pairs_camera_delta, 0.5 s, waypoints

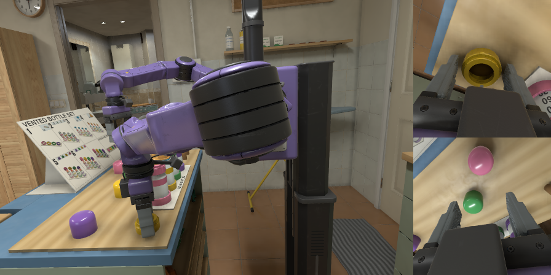R -332 -3 921, 8 97 23, 49 -24 84, 72. L -142 203 571, 9 97 23, -25 -20 95, 71. Base. Camera 344, -8 -97 -23

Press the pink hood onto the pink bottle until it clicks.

R: position x=+0 y=+0 z=+0 | L: position x=+0 y=+1 z=+0 rotation rx=+0.1 ry=+0.0 rz=+0.0 grip=-55 | base forward=+0 left=+0 turn_left=+0.0
